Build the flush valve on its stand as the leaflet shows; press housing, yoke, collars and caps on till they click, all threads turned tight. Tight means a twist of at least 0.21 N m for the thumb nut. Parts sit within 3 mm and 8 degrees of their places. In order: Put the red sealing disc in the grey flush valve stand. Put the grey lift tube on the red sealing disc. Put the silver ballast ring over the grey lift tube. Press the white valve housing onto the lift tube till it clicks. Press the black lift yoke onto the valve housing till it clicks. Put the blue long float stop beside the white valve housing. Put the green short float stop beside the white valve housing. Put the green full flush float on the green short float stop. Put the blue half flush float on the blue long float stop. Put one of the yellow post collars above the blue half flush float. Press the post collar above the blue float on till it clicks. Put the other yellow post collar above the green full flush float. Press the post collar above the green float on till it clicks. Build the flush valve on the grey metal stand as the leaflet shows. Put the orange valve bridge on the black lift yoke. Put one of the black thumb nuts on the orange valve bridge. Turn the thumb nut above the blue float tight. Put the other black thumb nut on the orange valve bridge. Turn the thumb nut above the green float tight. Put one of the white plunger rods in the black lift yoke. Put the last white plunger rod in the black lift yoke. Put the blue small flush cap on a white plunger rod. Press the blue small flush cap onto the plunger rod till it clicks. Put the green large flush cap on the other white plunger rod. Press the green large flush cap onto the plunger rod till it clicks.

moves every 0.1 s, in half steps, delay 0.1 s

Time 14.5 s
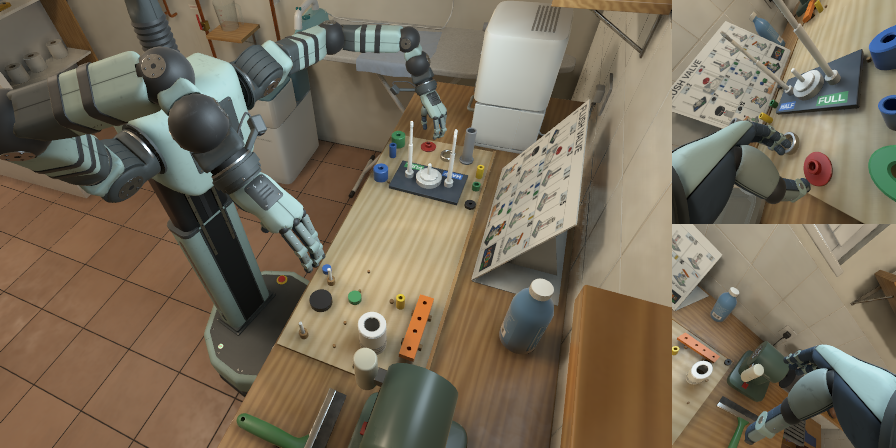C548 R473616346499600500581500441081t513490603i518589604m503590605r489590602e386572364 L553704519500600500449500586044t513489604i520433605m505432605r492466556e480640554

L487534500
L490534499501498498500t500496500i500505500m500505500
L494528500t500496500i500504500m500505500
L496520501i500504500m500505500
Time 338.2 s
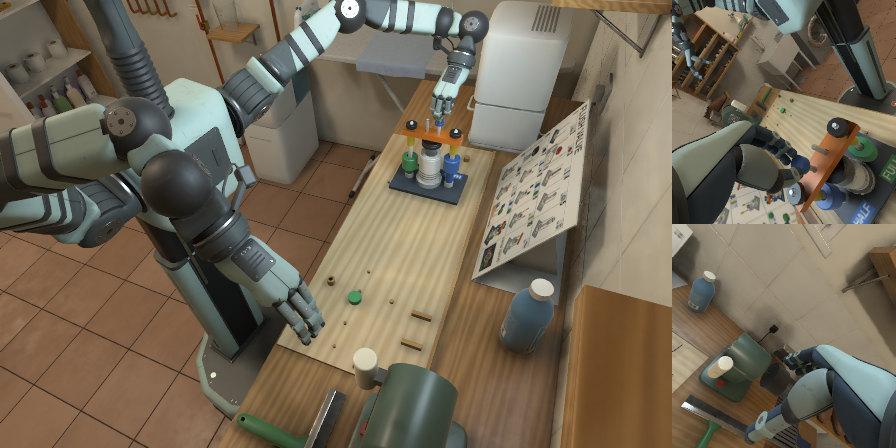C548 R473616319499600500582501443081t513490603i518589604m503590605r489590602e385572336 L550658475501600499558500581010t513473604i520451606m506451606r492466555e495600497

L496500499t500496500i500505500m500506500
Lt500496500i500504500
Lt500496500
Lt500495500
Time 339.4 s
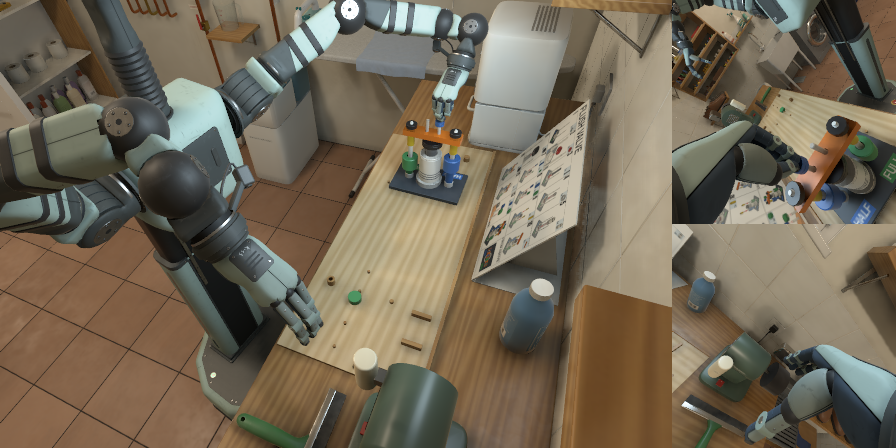C548 R473616319500600500582500443081t513490603i518589604m503590605r489590602e386572336 L550660475501600499558500581000t513464604i520460605m506460604r492466552e496601497

L499520502r500500498
Lr500500498
Lr500500498
L499520502
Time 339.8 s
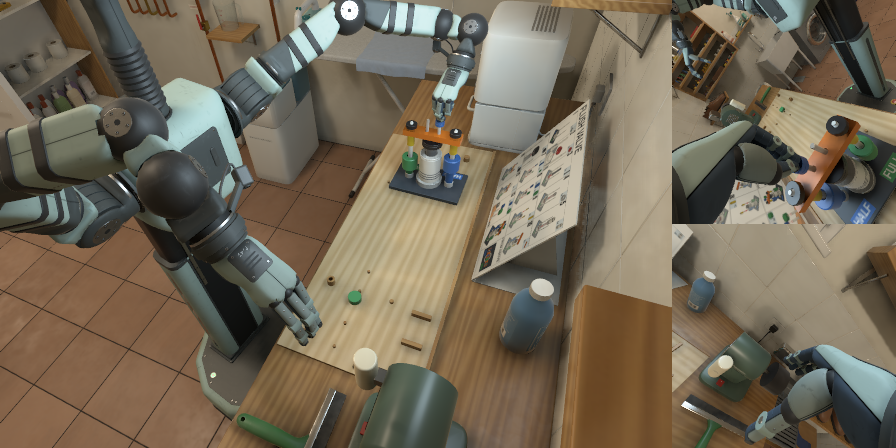C548 R472616319500600500582500443081t513490603i518589604m503590605r489590602e386572336 L550660475502600499558500581000t513464604i520460605m506460604r492466550e496601497

Lr500499498
hold
L499522502
L499524502
Lr500499499
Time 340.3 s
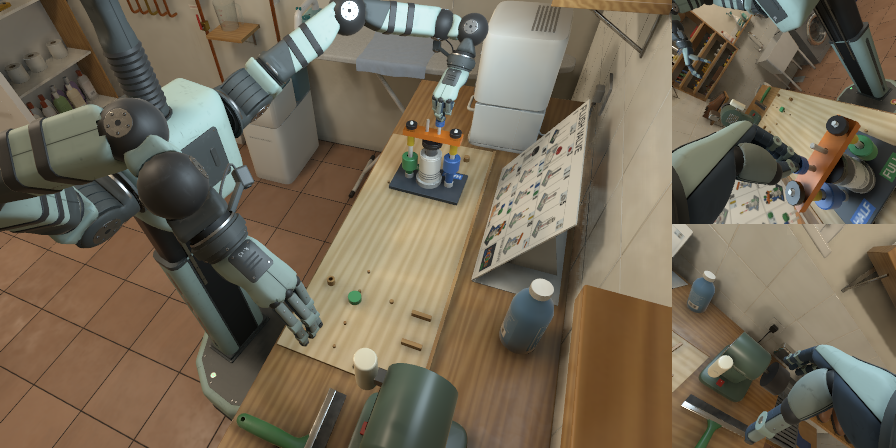C548 R472616319500600500582500443081t513490603i518589604m503590605r489590602e386572336 L550660475502600499558500581000t513465604i520460605m506460604r492465548e496601497

hold
hold
L499518502
L497512503
L497506503
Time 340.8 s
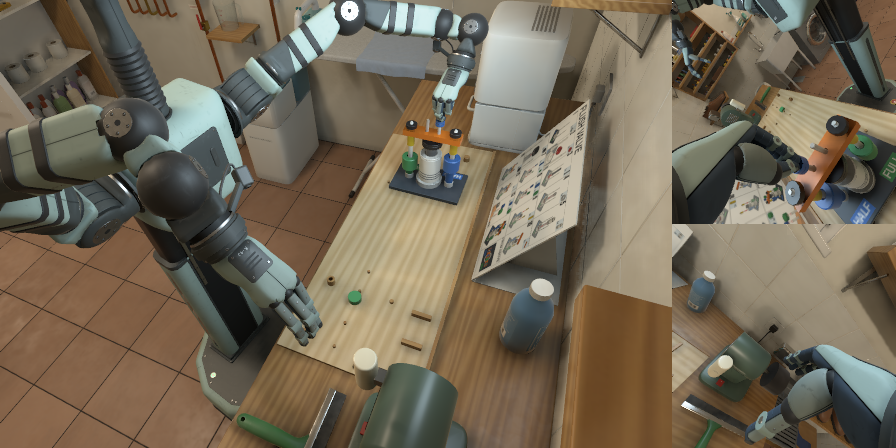C548 R472616319500600500582500443081t513490603i518589604m503590605r489590602e386572336 L550659475501600499558500581000t513465604i520460605m506460604r492464547e496601497

L495502503
L493498502
L493494502
L494488500
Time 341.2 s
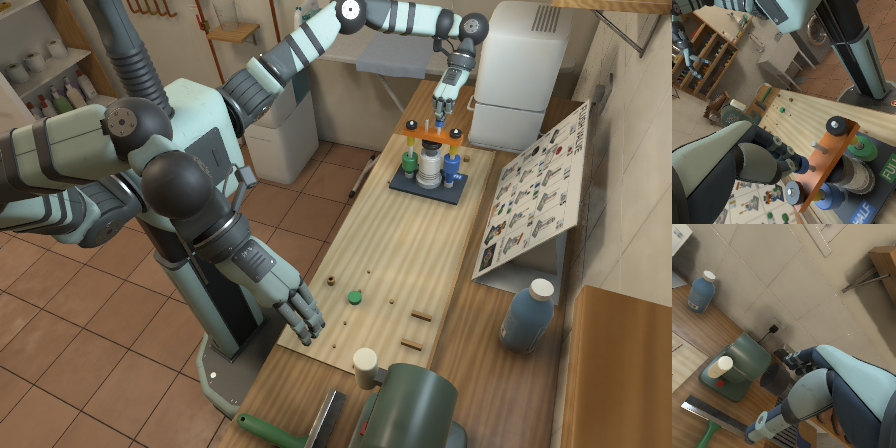C548 R473616319499600500582501443081t513490603i518589604m503590605r489590602e386572336 L550659475501600499558500581000t513464604i520460605m506460604r492464547e495600497

L494484498
L494488498
L496494499
hold
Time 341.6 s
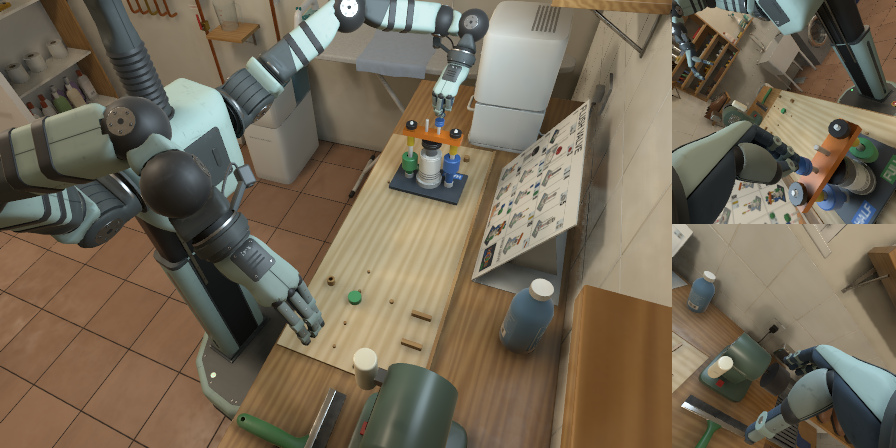C548 R473616319499600500582500443081t513490603i518589604m503590605r489590602e385572336 L550657475501600499558500581000t513464604i520459605m506460604r492464547e494600498

hold
hold
Lt500495498i499502499m499502499r500499498
L494496500502500501500t500499499i500499500m500498500r500500499
L494492498t500513501i502487502m501485502r500501503
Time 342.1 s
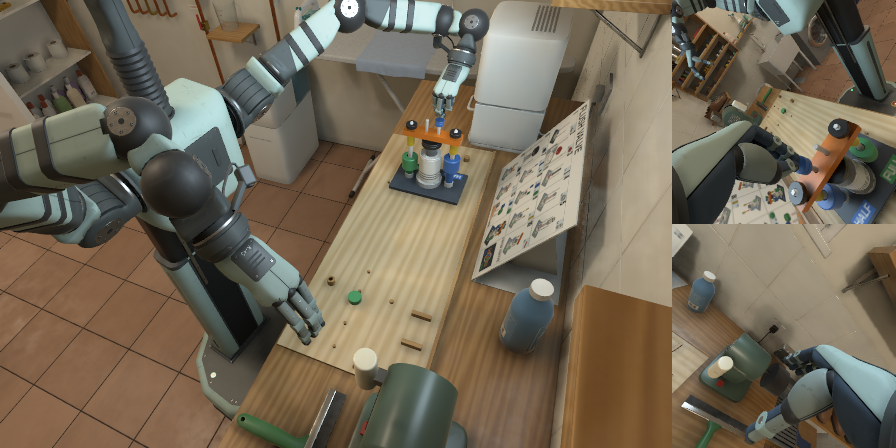C548 R473616319499600500582500443081t513490603i518589604m503590605r489590602e385572336 L550657475501600499558500581000t513464604i520459605m505459605r492463546e495600498

L493486494t500527501i502473502m500475502r500503506
L489480488t500531501i501473501m500469501r500502509
L482482478500502500500t500523499i500480499m499477499
L471492464500504500500t500511499i498488498m499488498
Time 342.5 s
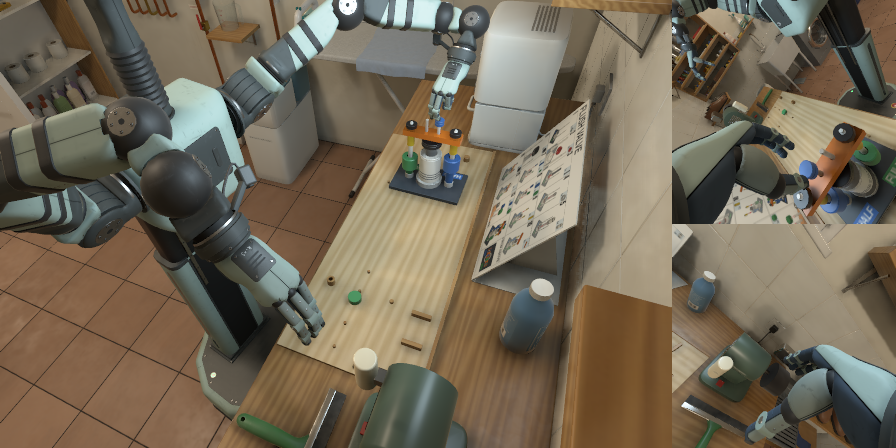C548 R473616319499600500582501443081t513490603i518589604m503590605r489590602e385572336 L549654473500600500558500581043t513489605i522434607m506433607r492466553e494598497

L461506449500508500500
L452514436500512500500m500499500
L445520423500516500500
L441526416500516500500
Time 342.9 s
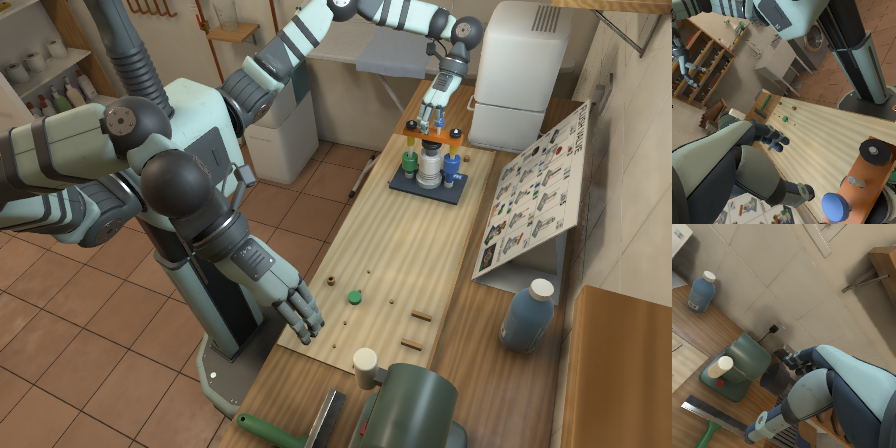C548 R473616319499600500582500443081t513490603i518589604m503590605r489590602e385572336 L541656462500600500564500577058t513496604i520426605m505425605r492466555e492591493

L438530413498516499500
L437532410498518499500e495476446
L440532414500518500500e499484446
L439530415500516500500e503490440
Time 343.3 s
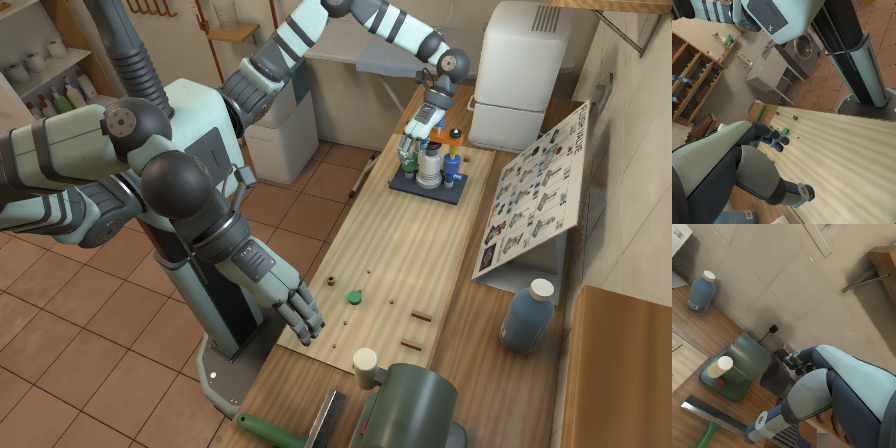C548 R473616319499600500582501443081t513490603i518589604m503590605r489590602e385572336 L529663443500600499573500568058t513496604i520425605m505425605r492466555e490584482

L440532414498516499500
L440534414498516499500
L440534414500518500500
L439534415500518500500
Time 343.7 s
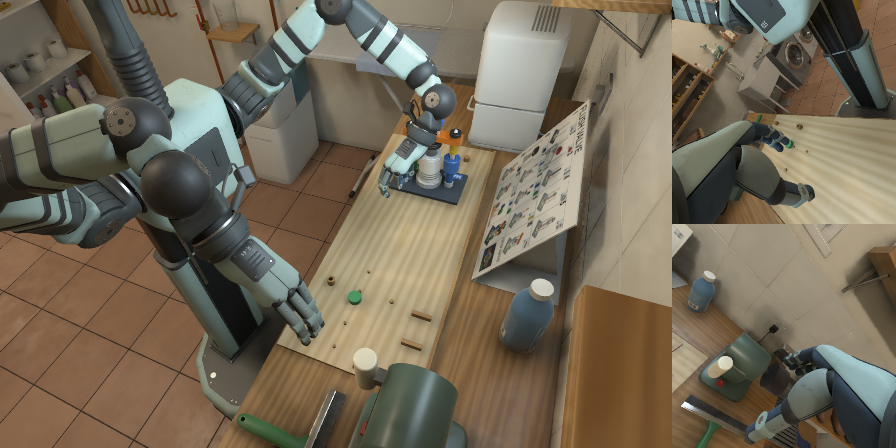C548 R473616319499600500582500443081t513490603i518589604m503590605r489590602e385572336 L516671422500600499582500558058t513496604i520425605m505425605r492466555e490582465

L439536415498516499500
L441538416498516499500
L441540416500518500500
L443542418500518500500
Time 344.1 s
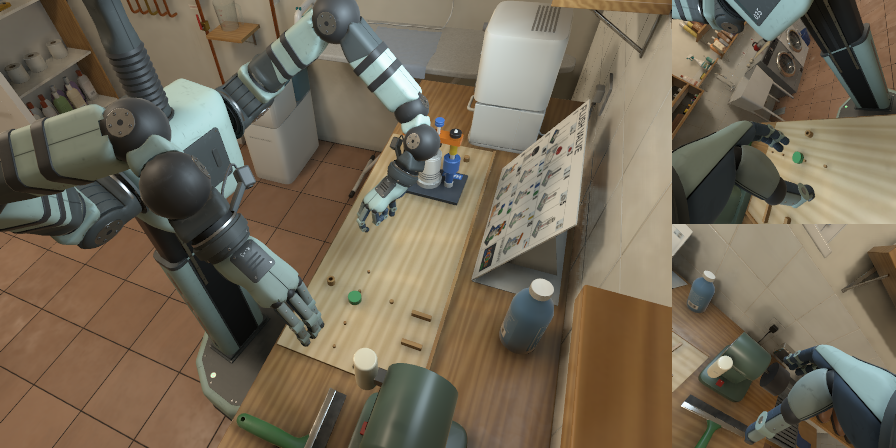C548 R473616319499600500582500443081t513490603i518589604m503590605r489590602e385572336 L505678405500600499588500548058t513496604i520425605m505425605r492466555e490584454

L444548421498516499500
L446554422498516499500
L453560434500516500500
L463570449500516500500
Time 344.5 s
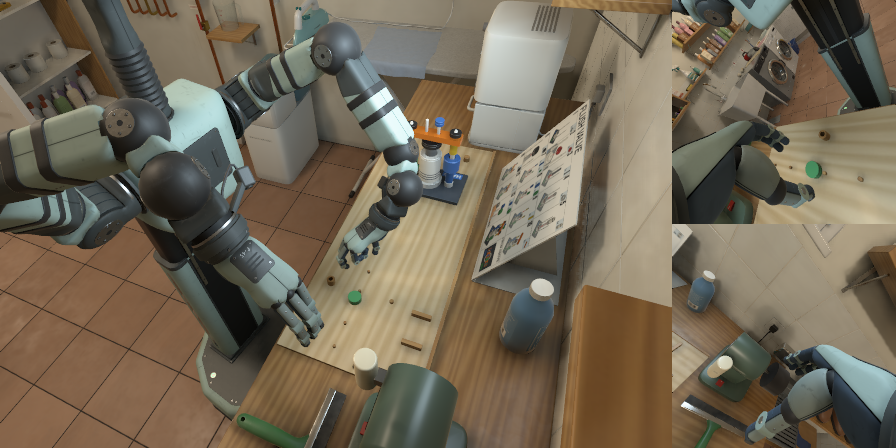C548 R473616319499600500582500443081t513490603i518589604m503590605r489590602e385572336 L494689388500600499593500537058t513496604i520425605m505425605r492466555e490592438

L476570468498512499500
L489562488498506499500
L496542499
L499518504
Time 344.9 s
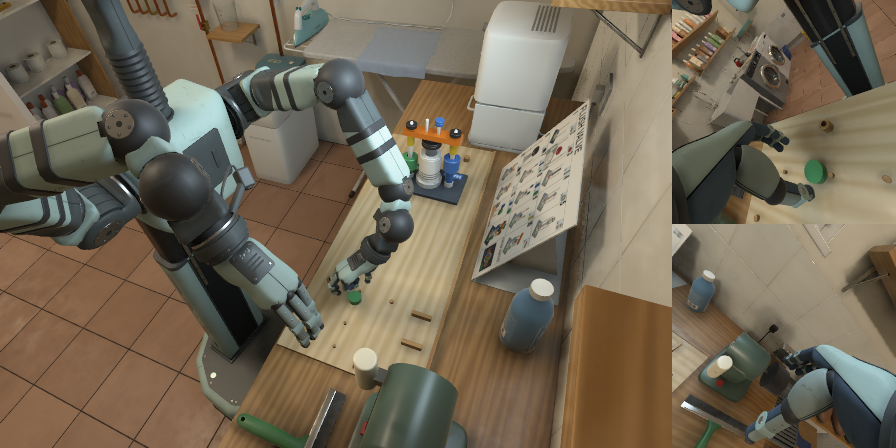C548 R473616319499600500582501443081t513490603i518589604m503590605r489590602e385572336 L490703382500600500595500530058t513496604i520425605m505425605r492466555e490604428

hold
hold
hold
hold
hold
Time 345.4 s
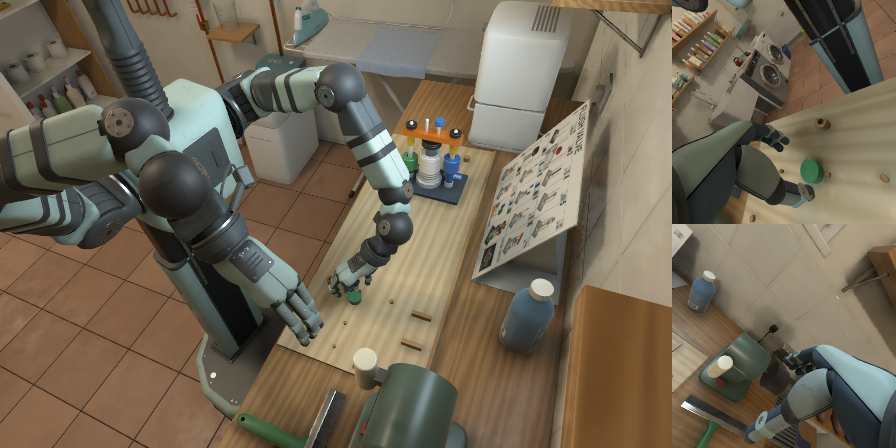C548 R473616319499600500582500443081t513490603i518589604m503590605r489590602e385572336 L490704382500600499595500530058t513496604i520425605m505425605r492466555e491605427

L503500505
L503500505
hold
hold
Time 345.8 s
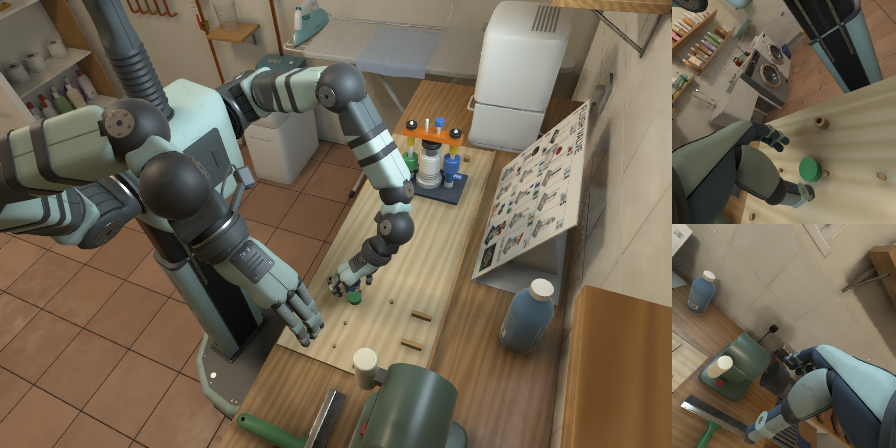C548 R473616319499600500582501443081t513490603i518589604m503590605r489590602e385572336 L491704382500600499595500530058t513496604i520425605m505425605r492466555e491605427

L499514502500502500500t500497500i500502500m500502500
L498528501t500495500i500505500m500505500
L498534501t500495500
L499532502t500495500i500505500m500505500
